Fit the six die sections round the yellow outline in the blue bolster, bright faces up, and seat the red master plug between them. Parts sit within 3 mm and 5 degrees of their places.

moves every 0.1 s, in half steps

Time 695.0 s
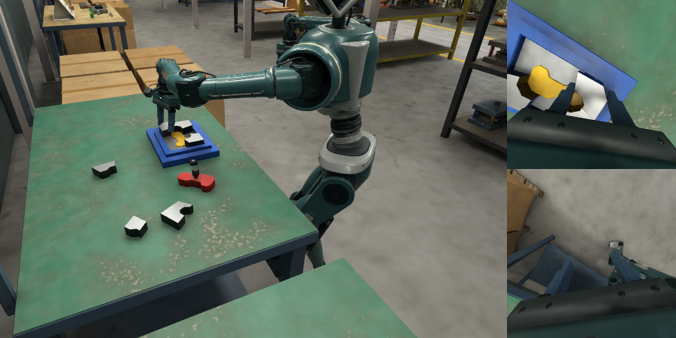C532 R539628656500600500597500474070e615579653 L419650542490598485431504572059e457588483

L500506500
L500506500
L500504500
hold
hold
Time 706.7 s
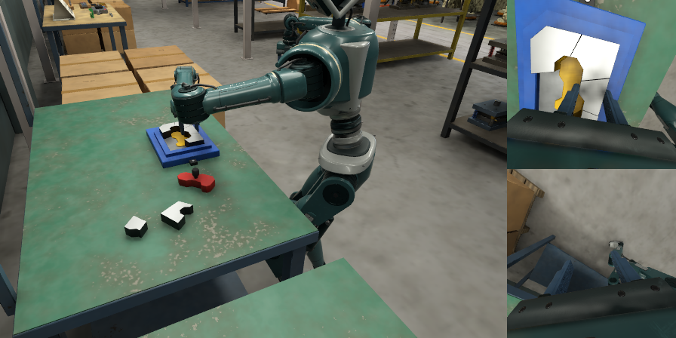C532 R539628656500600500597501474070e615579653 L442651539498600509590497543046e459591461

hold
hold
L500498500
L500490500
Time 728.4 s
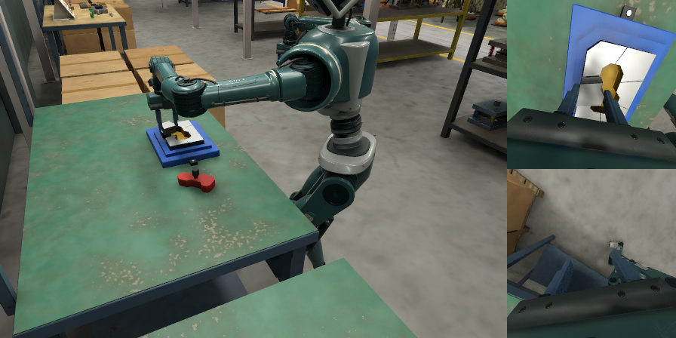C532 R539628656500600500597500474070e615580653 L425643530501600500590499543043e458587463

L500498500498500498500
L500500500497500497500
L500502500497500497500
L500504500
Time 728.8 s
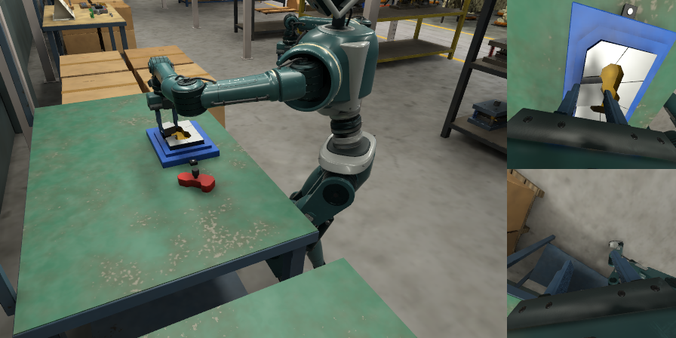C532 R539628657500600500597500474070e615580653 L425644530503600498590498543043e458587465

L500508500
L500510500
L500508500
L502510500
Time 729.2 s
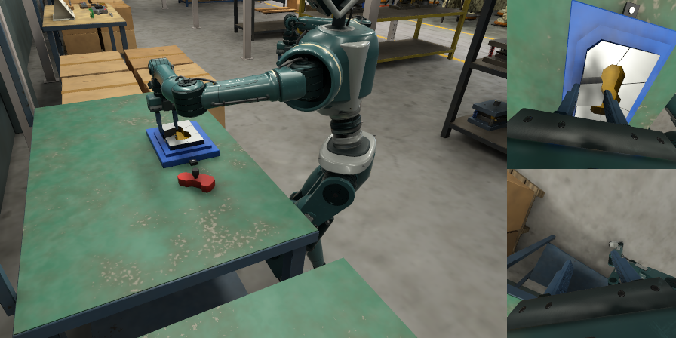C532 R539628656500600500597501474070e615580653 L425645530503600498590498543043e458588465

L500514500
L500520500
L500498500500500500500
L500498500498500498500
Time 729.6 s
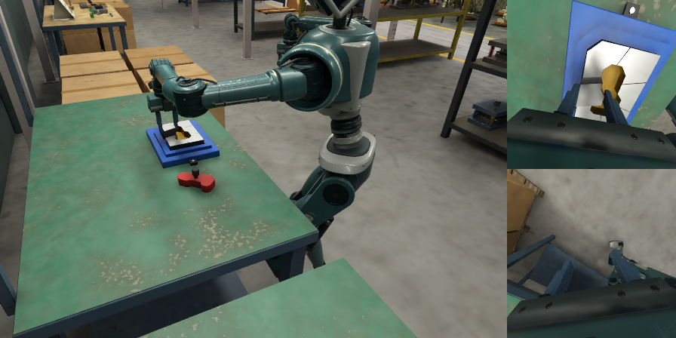C532 R540628656499600500597501474070e615580653 L425645530502600498590499543043e458588465

hold
hold
hold
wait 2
L502498498
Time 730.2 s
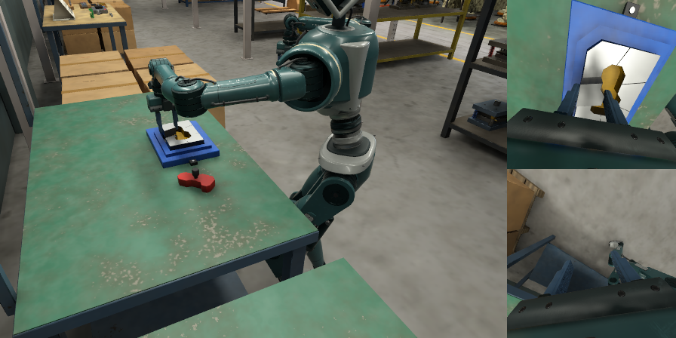C532 R539628656500600500597500474070e615580653 L425645530503600498590498543043e458588465

L503498497
L503500497
L502500498
L502502498
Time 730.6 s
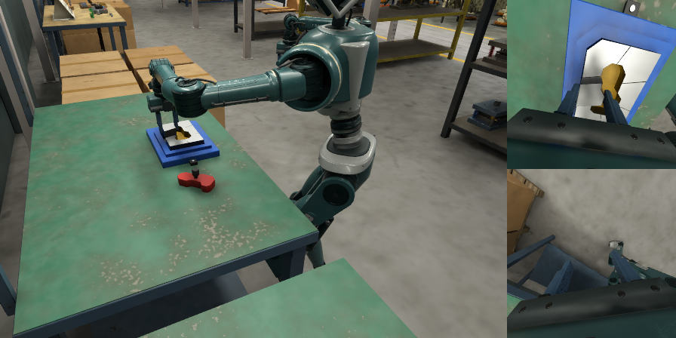C532 R539628657500600500597500474070e615580653 L426645530503600498590498543043e458588464

L502504498
L502506498498500500500
L500508498
L500508498498500498500
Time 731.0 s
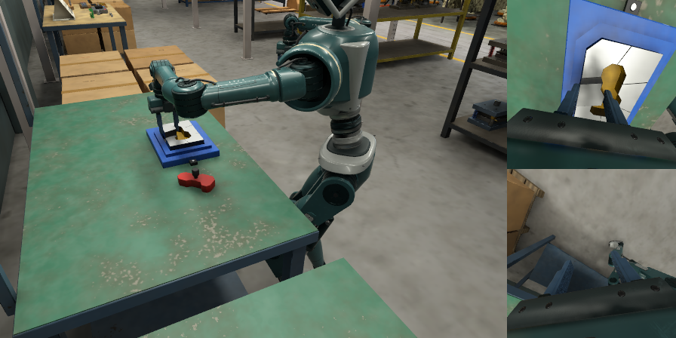C532 R539628657500600500597500474070e615580653 L426647530503600497590499543043e458588465

L500508500498500498500
L502508500496500499500
L500508500
L500508500
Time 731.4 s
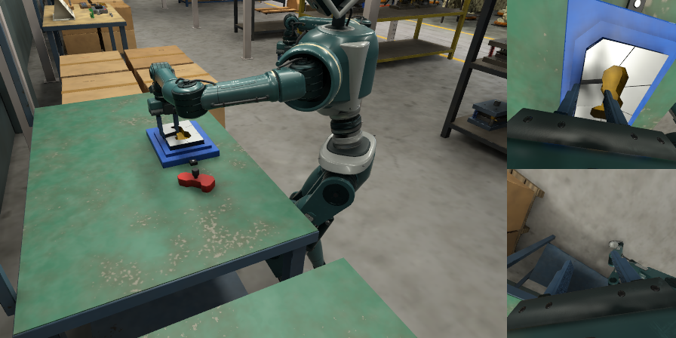C532 R539628657500600500597500474070e615580653 L426649530504600496590499543043e458589466

L500508500
L502506500
L502506500
L500504500
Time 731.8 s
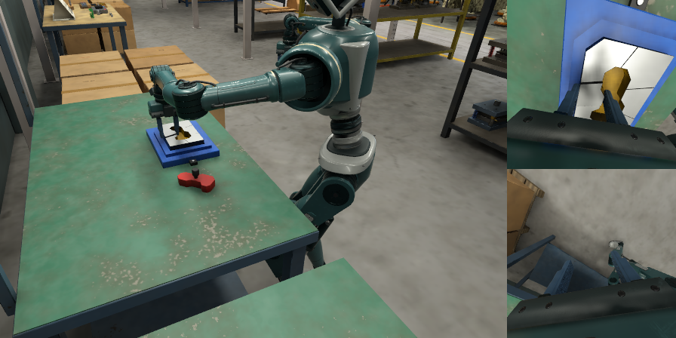C532 R539628657500600500597500474070e615580653 L426651530504600496590499543043e458590466

L500504500
L500502500
L500502500
hold
hold
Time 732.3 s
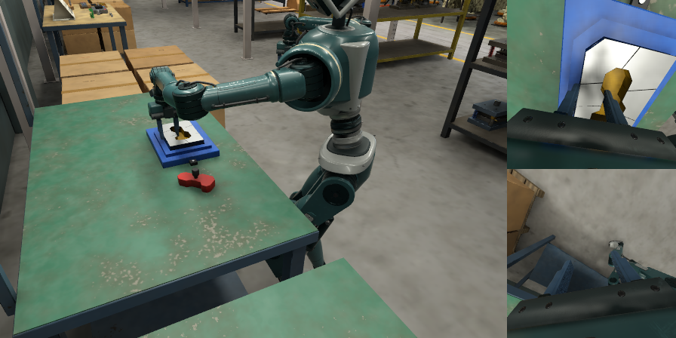C532 R539628656500600500597500474070e615580653 L426652530504600496590499543043e458591466

L500502500500500500510
L500502500500500500507
hold
hold
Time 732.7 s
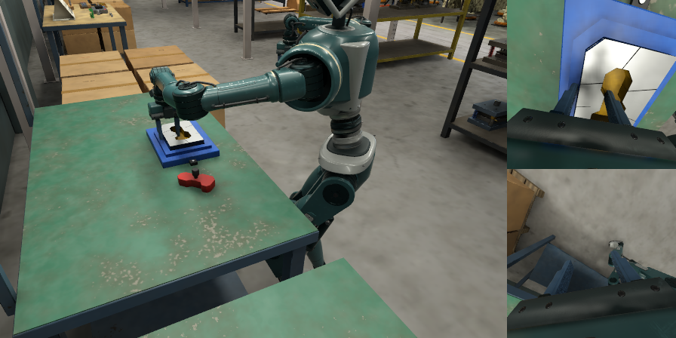C532 R539628656500600500597500474070e615580653 L426652530504600496590498543050e458591466

L500494500
L500482498
L500468500
L502458500
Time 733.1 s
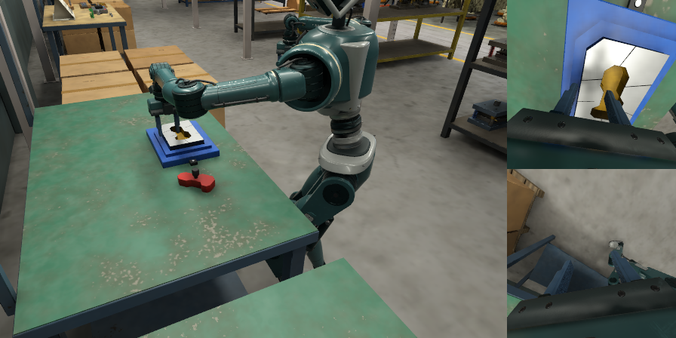C532 R539628656500600500597500474070e615580653 L426648530504600496590498543050e458589466

L506456493500496500503
L511466478500492500500
L521480458502486500500
L532494435502478500500
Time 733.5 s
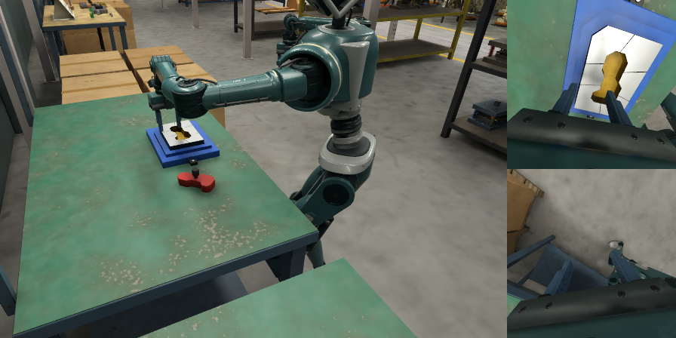C532 R539628657500600500597500474070e615580653 L429641524503600497586499550053e459587460

L543500413502470500500
L553502397502464502500
L556502389502460502500
L559502386502460500500
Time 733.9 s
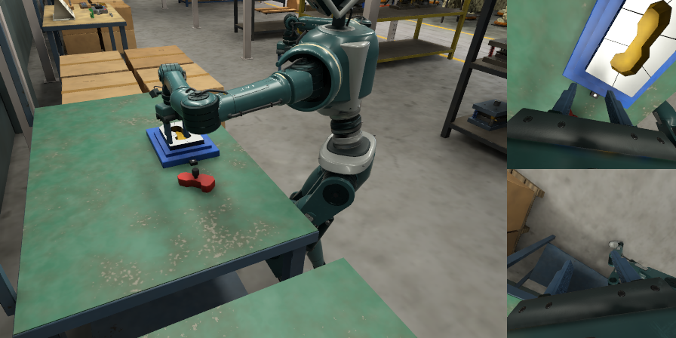C532 R539628656500600500597501474070e615580653 L440642502502600499570500571053e468586438

L559500386502460500500
L559498386502460500500
L554496393500462502500
L546496408500468502500
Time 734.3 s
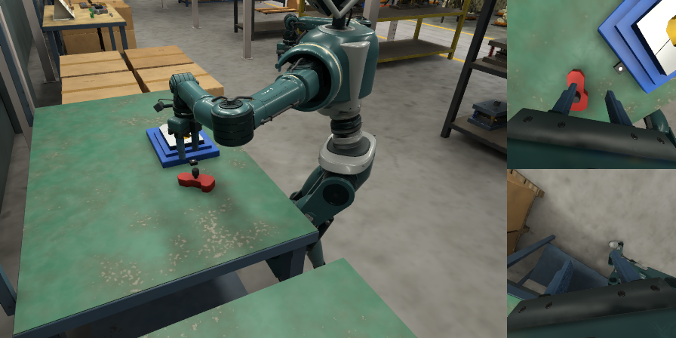C532 R540628656500600500597501474070e615580653 L452641479500600500547500588053e488582416

L536496428500476500500
L525498450500484500500
L514504472500490500500
L504510489
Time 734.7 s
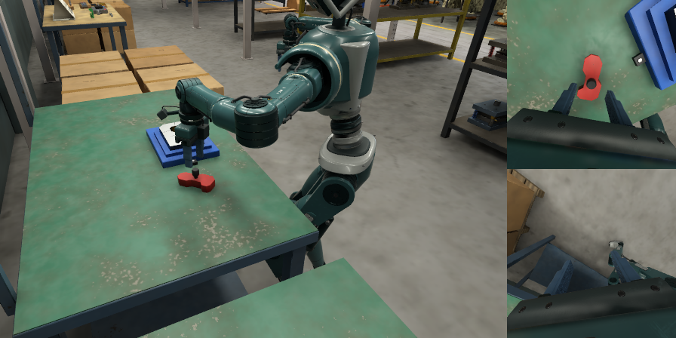C532 R540628656500600500597501474070e615580653 L457641470500600500537500593053e500579409

L500512498
hold
L500504500
hold
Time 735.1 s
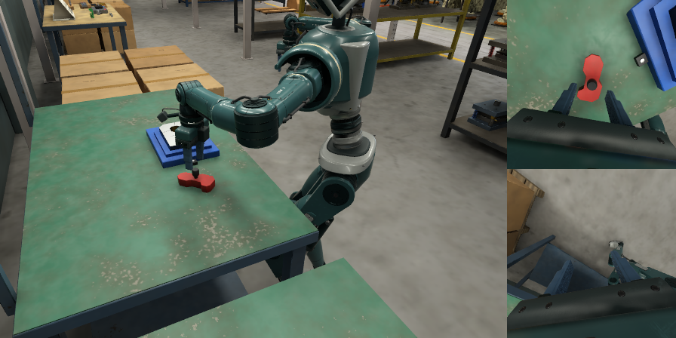C532 R539628656500600500597500474070e615580653 L457642470500600500538500593053e500579409

hold
hold
L500512502500500500491
L500524502
L500534500
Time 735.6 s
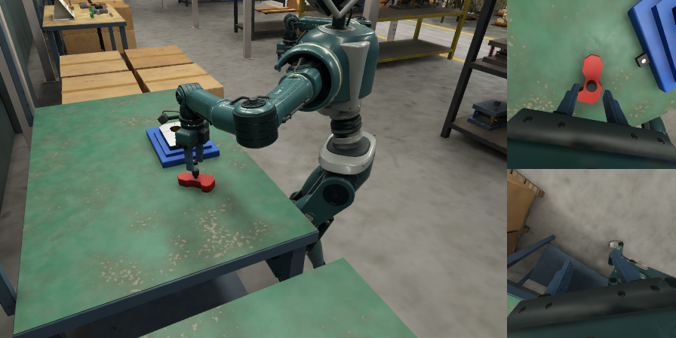C532 R539628656500600500597500474070e615580653 L457645470500600500538500593044e500579409

L500536500
L500536500
L500530502
L500520500
